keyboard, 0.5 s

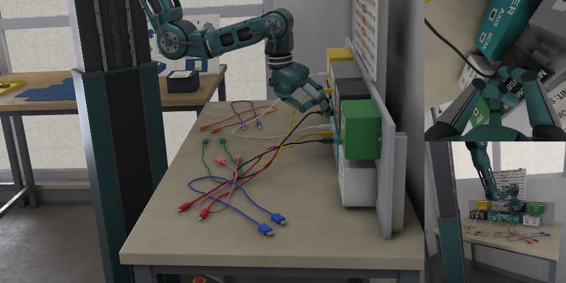R 240 389 1269, 66 74 -9, 73 -67 -11, 23, tips 0 29 107, 14 8 151, -13 7 151. Base. Camera 554, -2 33 94, 100 7 0

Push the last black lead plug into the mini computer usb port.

> d11 s1 x15
